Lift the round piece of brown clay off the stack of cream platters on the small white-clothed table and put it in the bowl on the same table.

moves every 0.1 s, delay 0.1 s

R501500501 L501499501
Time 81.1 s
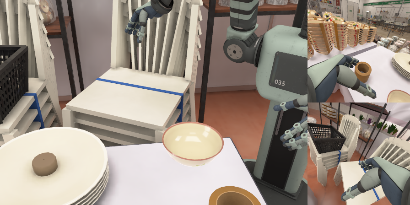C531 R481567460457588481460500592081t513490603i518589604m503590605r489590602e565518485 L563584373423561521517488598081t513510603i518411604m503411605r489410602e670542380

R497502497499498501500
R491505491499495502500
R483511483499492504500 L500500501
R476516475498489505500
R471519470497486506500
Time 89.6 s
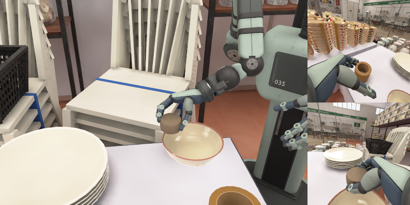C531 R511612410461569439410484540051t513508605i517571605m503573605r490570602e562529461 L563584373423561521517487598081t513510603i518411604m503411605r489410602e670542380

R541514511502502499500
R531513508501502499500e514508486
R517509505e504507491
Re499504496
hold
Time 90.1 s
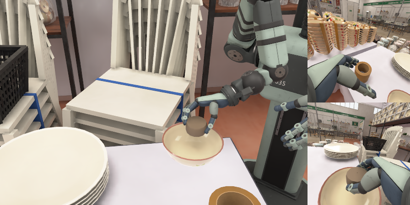C531 R527618414460571442411485542051t513508605i517571605m503573605r490570602e570532455 L564584373423561521517487598081t513510603i518411604m503411605r489410602e670542380

hold
R501499501
hold
hold
R500500501
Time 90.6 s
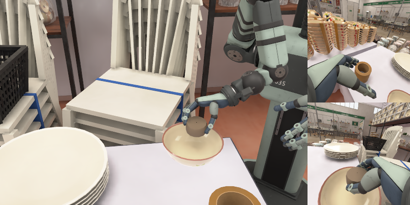C531 R527618414460571442411485542051t513508605i517571605m503573605r490570602e569532455 L563584373423561521517487598081t513510603i518411604m503411605r489410602e670542380

hold
hold
R500499501
hold
R499504499e495506494
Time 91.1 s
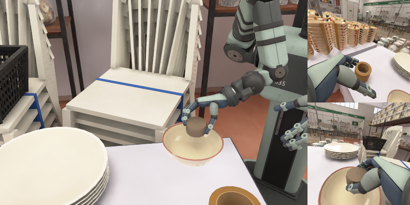C531 R527618414460571442411485542051t513508605i517571605m503573605r490570602e569533455 L563584373423561521517487598081t513510603i518411604m503411605r489410602e670542380

R498513496e488515486
R496523494501500500500e482524479
R495529493e482530476
R496528495500499501500e487529478
R498522497e494523483
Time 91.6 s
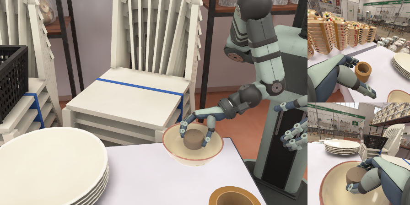C531 R525629411460572443411484542051t513508605i517571605m503573605r490570602e563541447 L563585373423561521517487598081t513510603i518411604m503411605r489410602e670542380

R499515499
R500510500
R500505501
R500501501
hold
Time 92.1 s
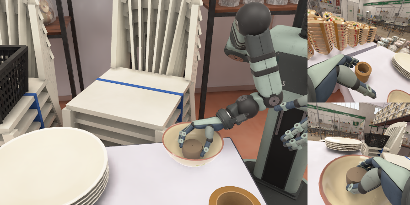C531 R525635410460571442411484542051t513508605i517571605m503573605r490570602e562549441 L563584373423561521517487598081t513510603i518411604m503411605r489410602e670542380

hold
hold
hold
R499499502
hold
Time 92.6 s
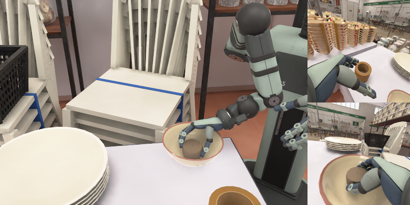C531 R525635410460571442411484542051t513508605i517571605m503573605r490570602e562549441 L563584373423561521517487598081t513510603i518411604m503411605r489410602e670542380

hold
hold
Rt501512499i500493500m501496500r500499500
R500498501t499500500i500499500m500499500r500499500
Rt500499500i500501500m500501500r500501500
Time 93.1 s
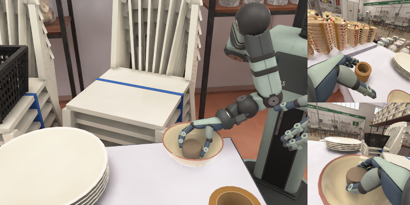C531 R525635410460571442411484542052t513507605i517571605m503573605r489570602e562549442 L563584373423561521517487598081t513510603i518411604m503411605r489410602e670542380

hold
Rt501501500i500501500m500501500r500502500
Rt501500500i500502500m500501500r500502500
Rt500496500i500505500m500505500r500505500
Rt500491500i500508500m500508500r500509500
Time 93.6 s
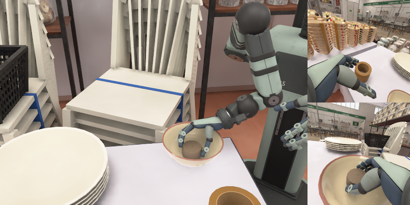C531 R525635410460571442411484542057t513505605i517574605m503575605r489572602e562549442 L564584373423561521517487598081t513510603i518411604m503411605r489410602e670542380

Rt500491500i500508500m500508500r500509500
R500498501t500495500m500503500
R500491502
R501481502r500501500e503483512
R502468504e507471521
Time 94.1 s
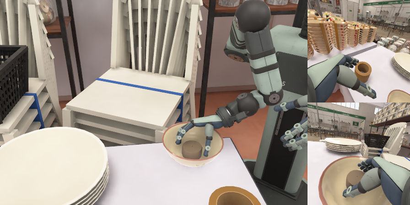C531 R524632410460571442411484542074t512496605i517583605m503582606r489582602e562548443 L563584373423561521517487598081t513510603i518411604m503411605r489410602e670542380

R503458506e517462531
R505454509e520460537
R507455511e514466539
R506463511
R505474509
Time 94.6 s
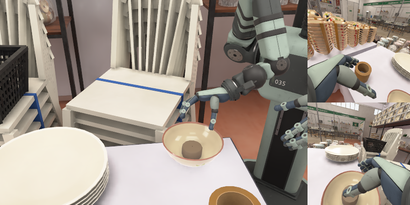C531 R527610414460571442410484541074t512496605i517583605m503582606r489582602e569529459 L564584373423561521517488598081t513510603i518411604m503411605r489410602e670542380

R503486505
R501495503500501500500
L500499501
hold
hold
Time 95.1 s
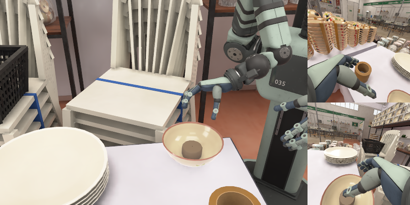C531 R528605416460571443411484542074t512496605i517583605m503582606r489582602e570525466 L563584373423561521517487598081t513510603i518411604m503411605r489410602e670542380

hold
hold
hold
hold
hold
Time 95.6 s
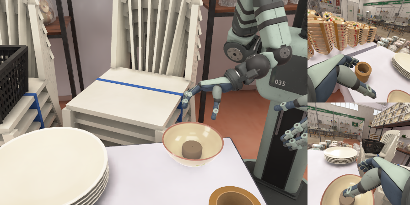C531 R528605416460571443411484542074t512496605i517583605m503582606r489582602e570525466 L563584373423561521517487598081t513510603i518411604m503411605r489410602e670542380

hold
hold
hold
hold
hold
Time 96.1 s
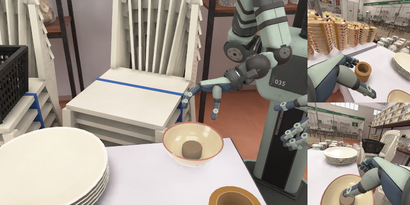C531 R528605416460571443411484542074t512496605i517583605m503582606r489582602e570525466 L563584373423561521517487598081t513510603i518411604m503411605r489410602e670542380

hold
hold
hold
hold
hold
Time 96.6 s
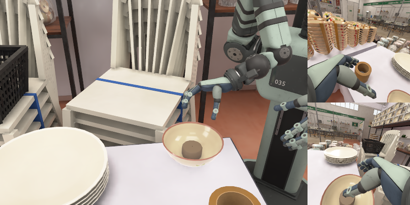C531 R528605416460571443411484542074t512496605i517583605m503582606r489582602e570525466 L563584373423561521517487598081t513510603i518411604m503411605r489410602e670542380

done
